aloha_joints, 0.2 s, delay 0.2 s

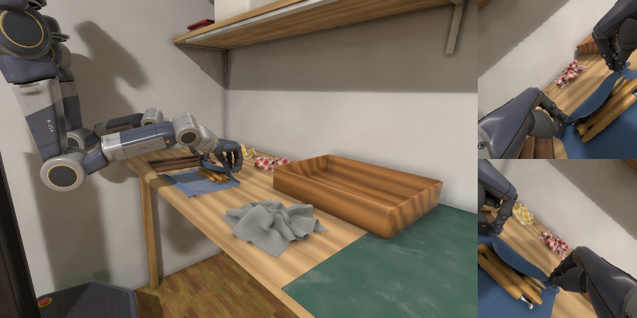R joints -30 14 40 92 23 -53 -38, 575 -155 813, 34 12 -93, 88 30 36, 0, tips 14 41 126, 20 51 126, 3 49 127, -12 46 122, -27 49 109. L joints -14 12 -19 91 -28 -53 37, 546 20 810, 36 -2 -93, -93 6 -36, 0, tips 14 -38 125, 23 -48 125, 7 -49 126, -10 -43 56, -22 -42 51. Torso joints 553. Base. Camera 226 -893 1070, 44 86 -27, 89 -46 1
[-0.244, 0.214, -0.326, 1.594, -0.482, -0.924, 0.648, 0.00, 0.014, -0.038, 0.125, 0.023, -0.048, 0.125, 0.007, -0.049, 0.126, -0.010, -0.043, 0.056, -0.022, -0.042, 0.051, -0.520, 0.251, 0.694, 1.607, 0.401, -0.931, -0.659, 0.00, 0.014, 0.041, 0.126, 0.020, 0.051, 0.126, 0.003, 0.049, 0.127, -0.012, 0.046, 0.122, -0.027, 0.049, 0.109, 0.553, 0.000, 0.000, 0.000]

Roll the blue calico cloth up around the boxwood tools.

[-0.268, 0.143, -0.338, 1.619, -0.631, -0.858, 0.770, 0.00, 0.017, -0.058, 0.117, 0.020, -0.039, 0.121, 0.005, -0.040, 0.121, -0.010, -0.042, 0.056, -0.021, -0.041, 0.052, -0.538, 0.143, 0.696, 1.654, 0.535, -0.827, -0.699, 0.00, 0.017, 0.065, 0.117, 0.020, 0.039, 0.121, 0.004, 0.041, 0.123, -0.012, 0.047, 0.122, -0.027, 0.050, 0.109, 0.553, 0.000, 0.000, 0.000]
